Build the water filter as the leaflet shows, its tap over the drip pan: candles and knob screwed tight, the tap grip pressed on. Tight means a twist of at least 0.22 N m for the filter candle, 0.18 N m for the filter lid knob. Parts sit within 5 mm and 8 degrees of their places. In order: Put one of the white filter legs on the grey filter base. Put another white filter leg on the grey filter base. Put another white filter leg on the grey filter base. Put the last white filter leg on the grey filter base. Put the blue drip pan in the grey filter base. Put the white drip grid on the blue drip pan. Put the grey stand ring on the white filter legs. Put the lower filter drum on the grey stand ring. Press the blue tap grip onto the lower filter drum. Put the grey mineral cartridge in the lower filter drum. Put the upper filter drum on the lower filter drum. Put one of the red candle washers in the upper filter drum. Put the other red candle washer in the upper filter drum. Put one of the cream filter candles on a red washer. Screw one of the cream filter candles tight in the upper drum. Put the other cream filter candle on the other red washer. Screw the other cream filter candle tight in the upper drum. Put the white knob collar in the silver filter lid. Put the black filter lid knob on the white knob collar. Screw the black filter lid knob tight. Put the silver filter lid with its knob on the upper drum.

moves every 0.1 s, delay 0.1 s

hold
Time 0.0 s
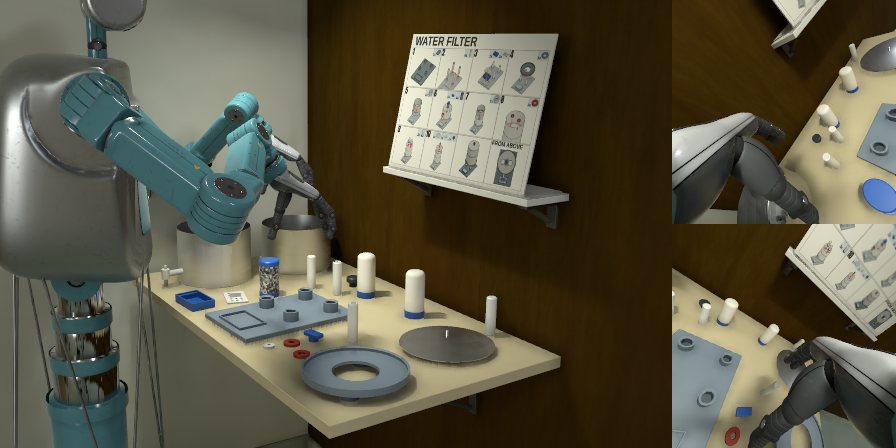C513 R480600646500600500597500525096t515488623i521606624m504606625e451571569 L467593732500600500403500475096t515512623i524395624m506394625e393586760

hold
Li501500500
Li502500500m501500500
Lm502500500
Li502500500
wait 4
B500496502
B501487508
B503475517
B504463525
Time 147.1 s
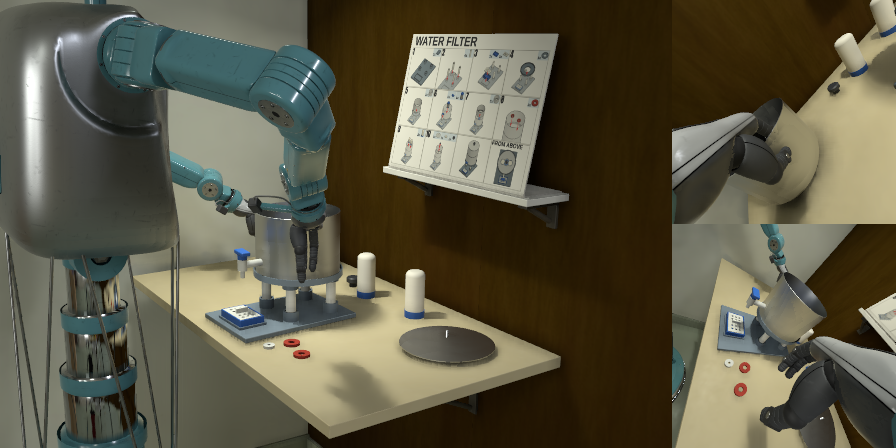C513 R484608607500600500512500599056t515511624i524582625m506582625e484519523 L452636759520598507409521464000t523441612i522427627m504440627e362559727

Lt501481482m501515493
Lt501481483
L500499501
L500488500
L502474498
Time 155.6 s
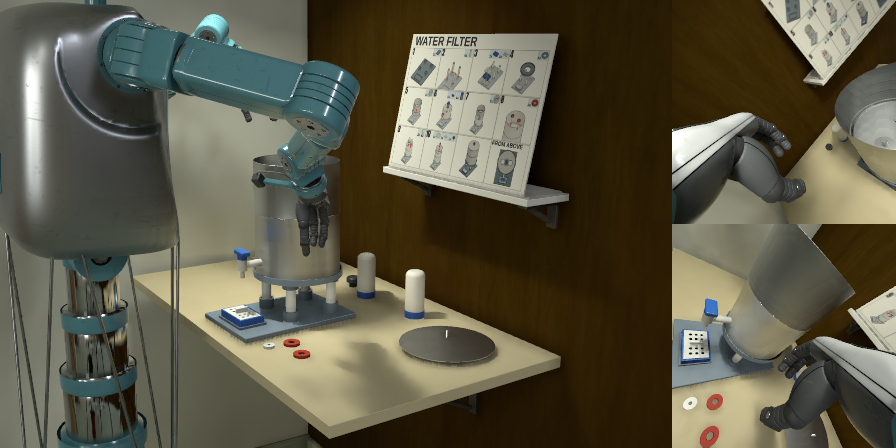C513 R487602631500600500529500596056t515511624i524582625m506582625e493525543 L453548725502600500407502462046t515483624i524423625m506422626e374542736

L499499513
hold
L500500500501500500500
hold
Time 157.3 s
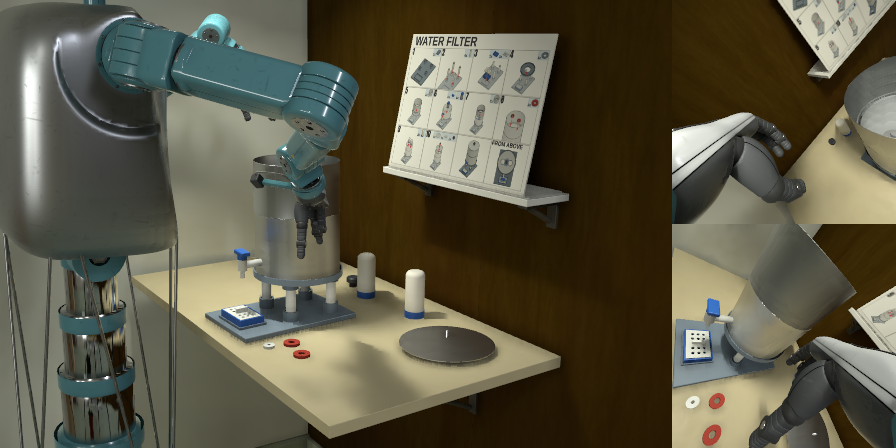C513 R485603630500600500529500596072t515487623i515605624m506544575e492525542 L451548728500600500408500461046t515483624i524423625m506422626e371540736

B466498501
B477499501
hold
hold
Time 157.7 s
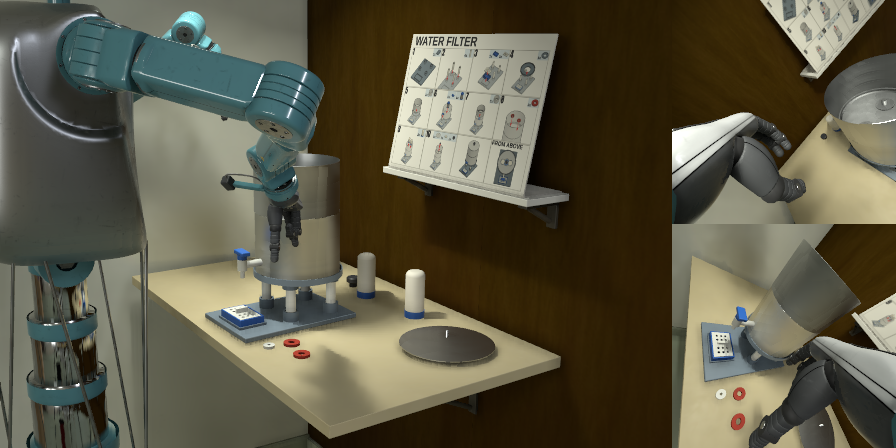C513 R474602622501600500528500596072t515487623i515605624m506544574e482525534 L439547720500600500408501461046t515484624i524423625m506422626e361540728

hold
hold
hold
hold
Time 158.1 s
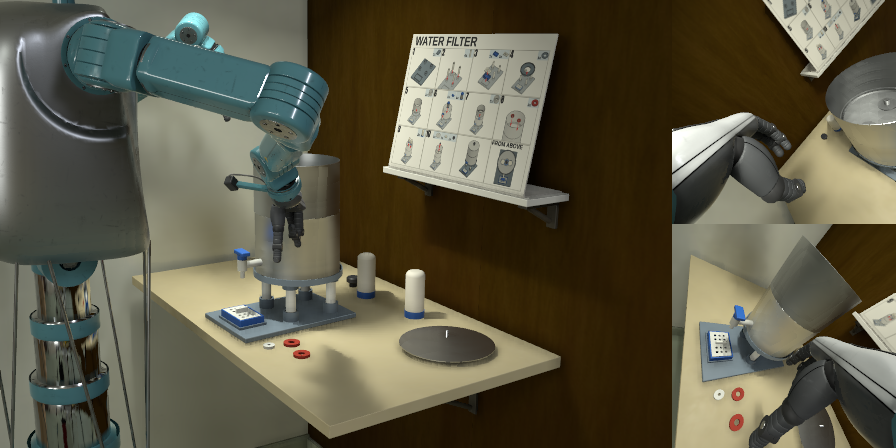C513 R475602623500600500528500596072t515487623i515605624m506544574e482525534 L441547721500600500408500461046t515484624i524423625m506422626e361540728

hold
R500501500 L500501500
R500505500e499511498 L500506500e501506500
R500513500e498521496 L500513500e502514500
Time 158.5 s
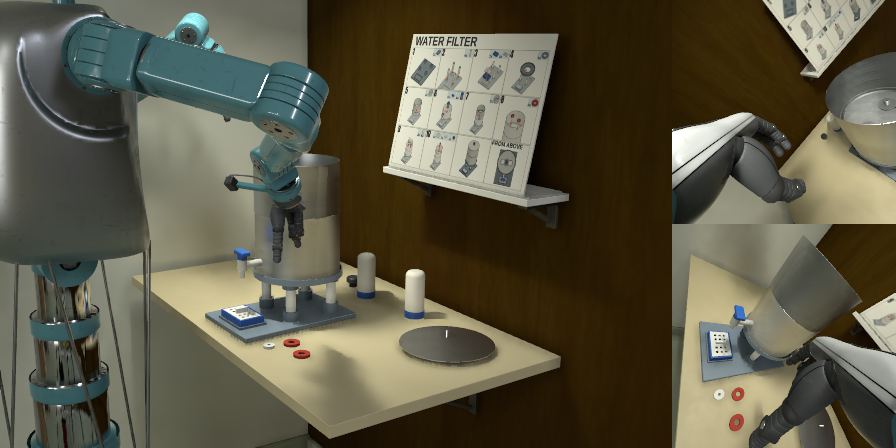C513 R475603623500600500528500596072t515487623i515605624m506544574e482525534 L441548721500600500408500461046t515484624i524423625m506422626e361540728

R500520500e498528496 L501519500e503521501
R500523500e498531497 L501523500e502524501
R500527500e498533497 L500527501e500526501
R500524500e499530498 L500524501e501524502
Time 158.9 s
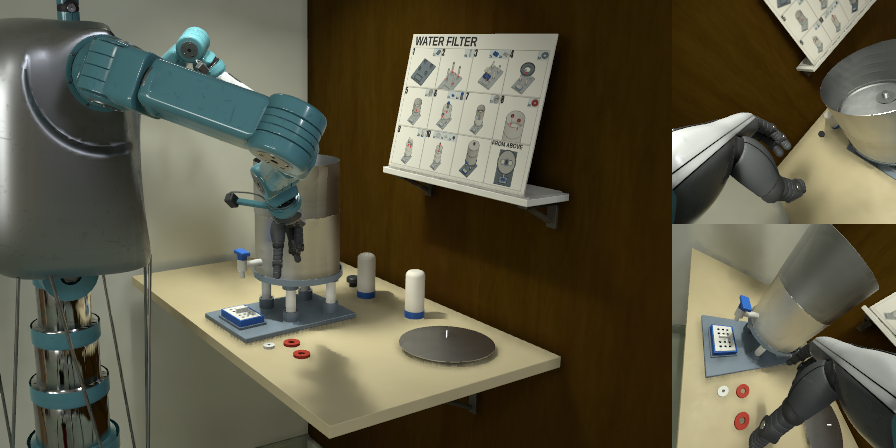C513 R475612623500600500528500596072t515487623i515605624m506544574e481536533 L441557721500600500408500461046t515483624i524423625m506422626e361549728

R500523500e500528498 L500523500e502523502
R500520500e501526498 L500520500e503522503
R500522500e501527498 L500522500500500501500e503523503
R500522500500500501500e501527498 L500522500e503523503
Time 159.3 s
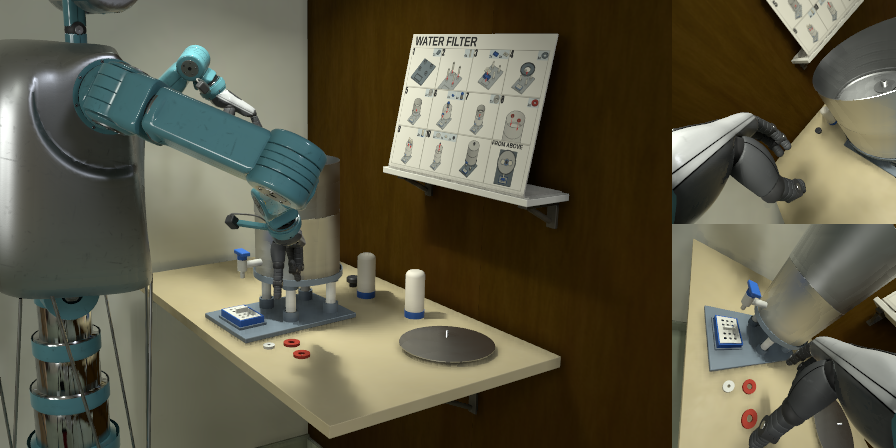C513 R475621623500600500528500596072t515487623i515605624m506544574e481548532 L441566721500600500408500461046t515483624i524423625m506422626e362559729

R500521500e501527498 L500522500e503523503
R500521500e501527498 L500521500e502524503
R500522500e501527499 L500521500e502524503
R500521500e501526499 L500520500e502523503
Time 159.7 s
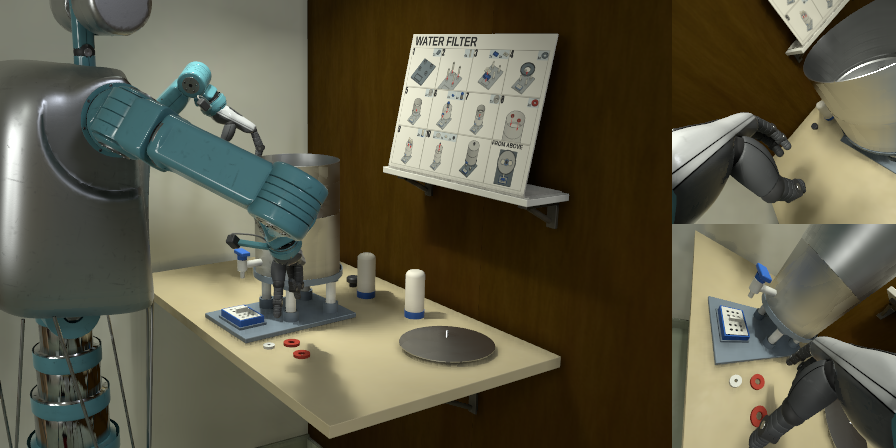C513 R475631623499600500528500596072t515487623i515605624m506544574e481560531 L441576721499600500408499461046t515484624i524423625m506422626e363569731

R500521500e500527498 L500521500e502522503
R500520500e500527498 L500520500e502521504
R500516500500500499500e501525498 L499516500e504520505
R500509500e500520497 L499509500500500499500e505515504
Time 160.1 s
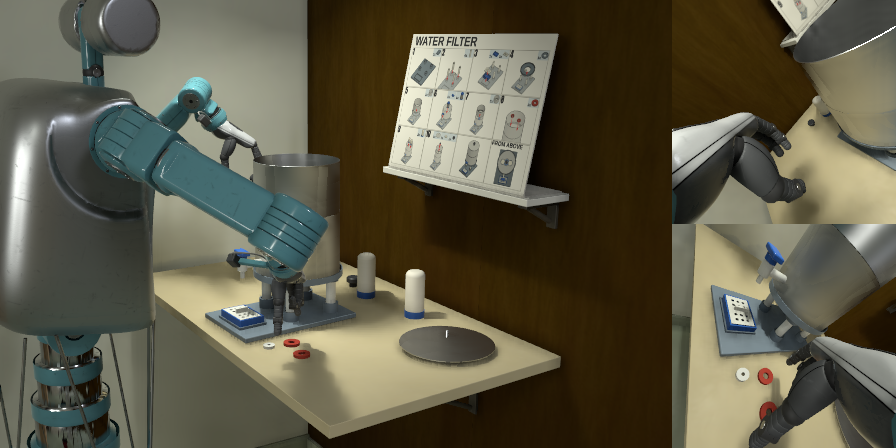C513 R475640623499600500528500596072t515487623i515605624m506544574e481571530 L441585721499600500408499461046t515484624i524423625m506422626e364579732

Re499512497
hold
L500500499
hold
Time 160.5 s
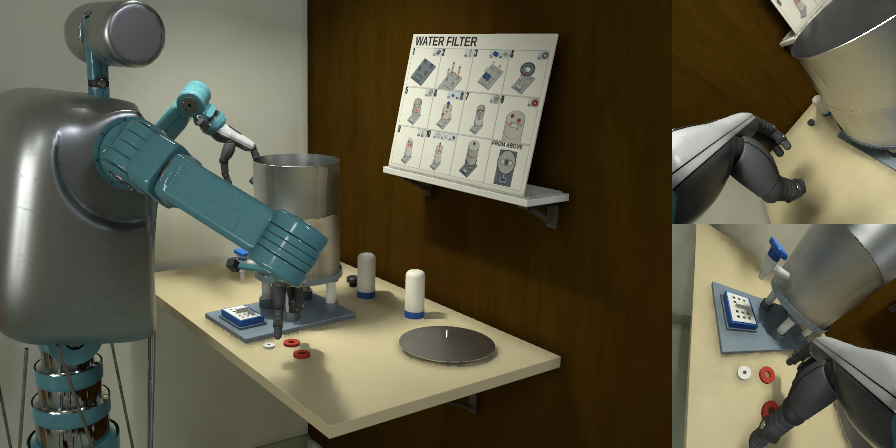C513 R475641623500600500528500596072t515487623i515605624m506544574e481577529 L441586721500600500408500461046t515483624i524423625m506422626e365583733

hold
R501505509500502500500t500503501i500492502
R502509518500504500500t500509502i500486502
R502510521500504500500t500512501i500484497
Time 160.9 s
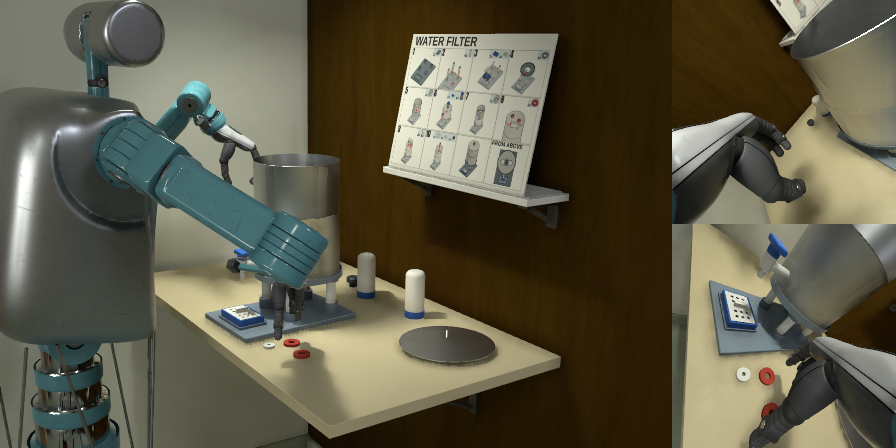C513 R475642625500600500530500595069t515489623i515601625m506544574e482578531 L441586721500600500408500461046t515484624i524423625m506422626e365583733

R502509519500504500500t500511501i500489494
R502507515500503500500t500509498i500490487
R501505510500502500500t500509493i501490485
R500503505t500511486i500496493
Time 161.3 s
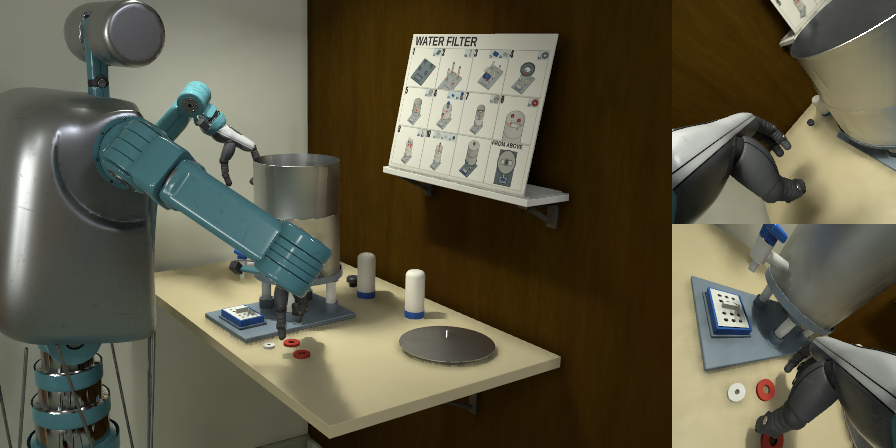C513 R476646633500600500535500594045t515503624i515582616m506544574e483584539 L441586721500600500408500461046t515484624i524423625m506422626e365583733

R500501502t500511484i500497494
Rt500505491
R500500500t500503496i500499499
Rt500504499i501497499m500500499
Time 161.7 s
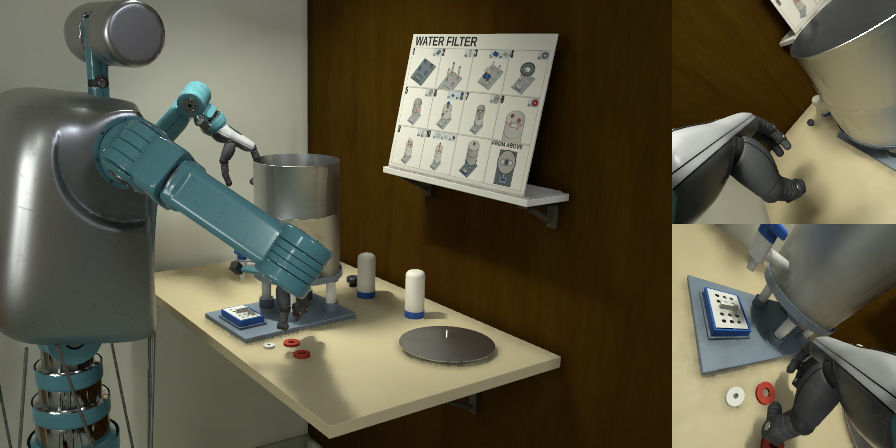C513 R476646634500600500535500593031t516515609i516578608m506544574e483585540 L441586721500600500408500461046t515484624i524423625m506422626e365583733

Rt500502498i500499500m500499500
Rt500502499i500498499m500500499
Rt501500499i500501500m500500501
R500502500t500500499i500501500
R500509500
R500517501500501500500
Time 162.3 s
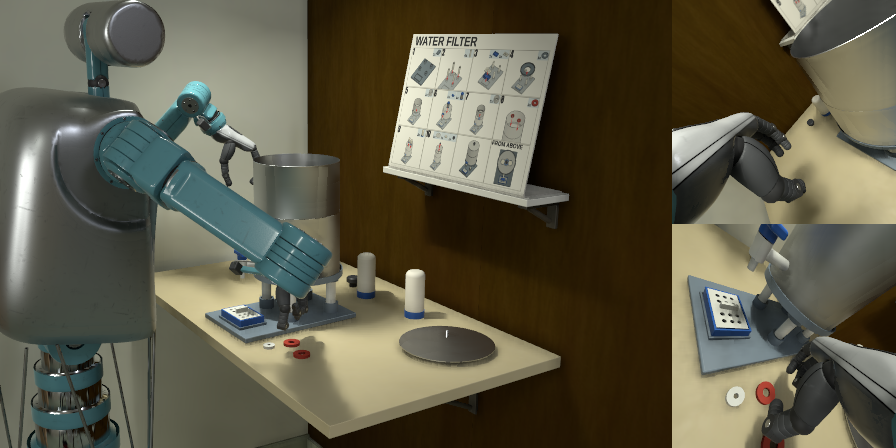C513 R476646634500600500535500593028t516517607i516577608m506543575e483585540 L441586721500600500408500461046t515484624i524423625m506422626e365583733

R500520501
R501520500
R500516500m500500499
R500512500
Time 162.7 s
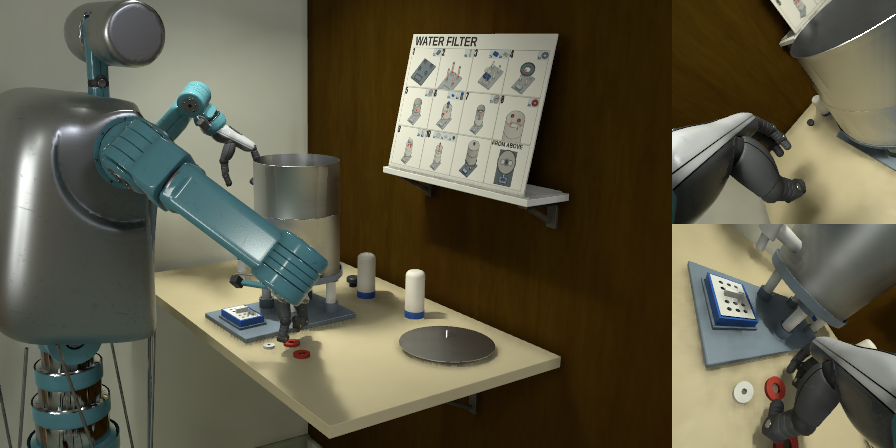C513 R476654634500600500536500593028t516517607i516577608m506544575e481588541 L441586721500600500408500461046t515484624i524423625m506422626e365583733

R500507500
hold
hold
Rt500502500i500497500
Rt501505500i501495500
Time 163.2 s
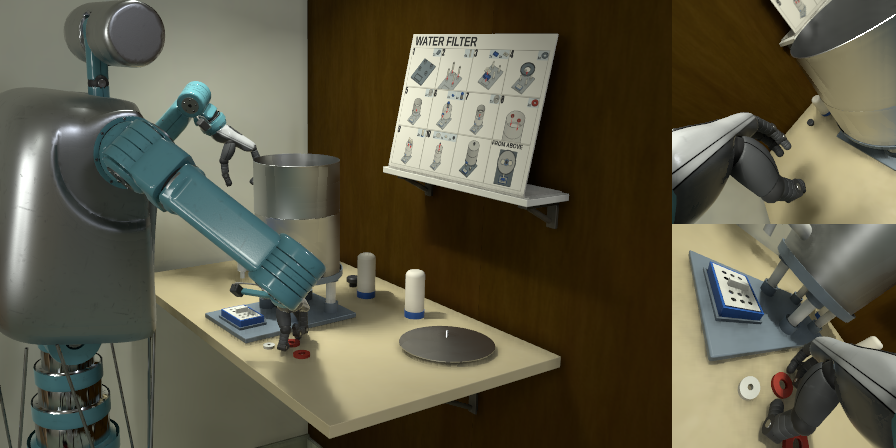C513 R476657634500600500536500593028t516517607i516577608m506544574e480590542 L441586721500600500408500461046t515484624i524423625m506422626e365583733

hold
Rt501504500i501495500
Ri500495500
Ri500495500
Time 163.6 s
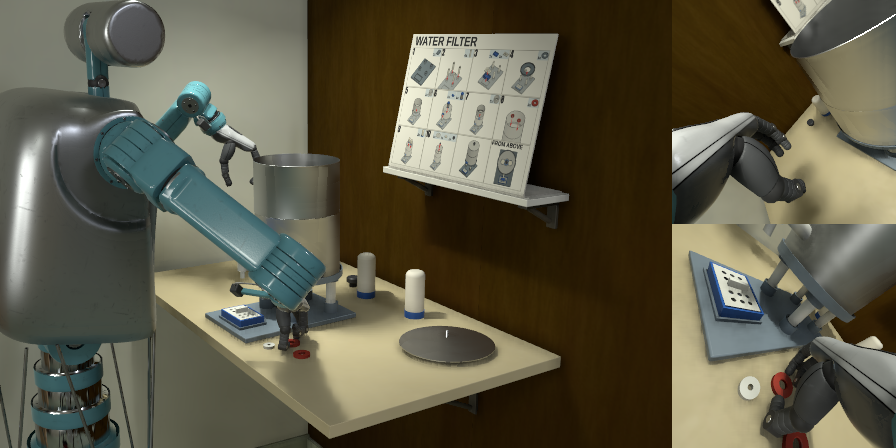C513 R476657634500600500536500593020t517522607i517571608m506544574e480590542 L441586721500600500408500461046t515483624i524423625m506422626e365583733

Rt500501500i500495500
Rt500503500i500498500
Rt500500499
Rt500502499i500497499m500500498
Rt500502499m500500497
